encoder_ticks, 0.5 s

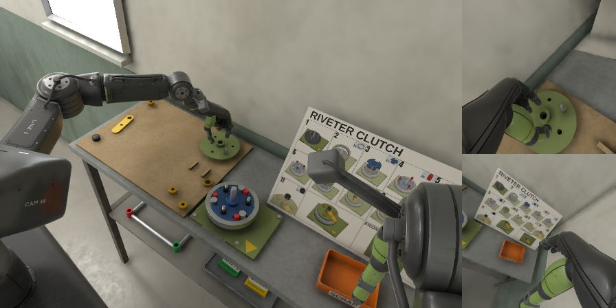R joints 6 124 38 99 -61 87 -152, 358 -339 382, 0 0 -100, 100 0 0, 96, tips 15 -12 123, 21 106 124, 4 106 125, -13 107 122, -28 104 102. L joints 102 40 -106 72 102 -46 18, 640 195 68, -5 -19 -98, -96 28 0, 25, tips 15 -19 124, 15 -74 125, 7 -44 75, -10 -40 67, -21 -40 60. Torso joints 323. Base. Camera 79 -305 736, 56 44 -70, 67 -74 7
2116,3463,2478,3169,1353,3043,316,96,15,-12,123,21,106,124,4,106,125,-13,107,122,-28,104,102,3209,2502,840,2869,3209,1521,2248,25,15,-19,124,15,-74,125,7,-44,75,-10,-40,67,-21,-40,60,323,0,0,2048

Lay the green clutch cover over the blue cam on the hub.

2116,3462,2478,3169,1353,3042,316,96,15,-12,123,21,106,124,4,106,125,-13,107,122,-28,104,102,3207,2495,827,2861,3208,1533,2261,25,15,-19,124,15,-74,125,7,-44,75,-10,-41,66,-21,-39,59,323,0,0,2048
